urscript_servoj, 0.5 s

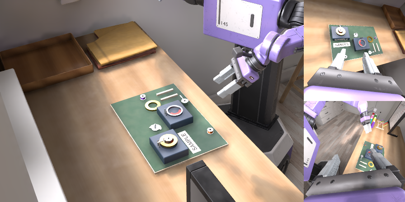R joints 153 77 65 119 130 76 -73, 383 -154 343, 18 84 -52, 95 -2 30, 94. L joints 139 54 47 98 127 53 -37, 586 184 194, 39 -61 -69, -73 -66 16, 53. Torso joints 562. Camera 1571 716 1025, -60 -50 -62, -60 80 -6
servoj([2.6721, 1.3473, 1.1427, 2.0774, 2.2646, 1.3201, -1.2822]) # right
rq_move(0) # right
servoj([2.4312, 0.9403, 0.8126, 1.7097, 2.2230, 0.9257, -0.6427]) # left
rq_move(111) # left
set_torso([0.562])

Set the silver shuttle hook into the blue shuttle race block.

servoj([2.6713, 1.3487, 1.1423, 2.0781, 2.2654, 1.3196, -1.2836]) # right
servoj([2.2596, 0.3407, 0.8087, 1.3030, 2.2058, 0.9559, -0.3158]) # left
rq_move(155) # left
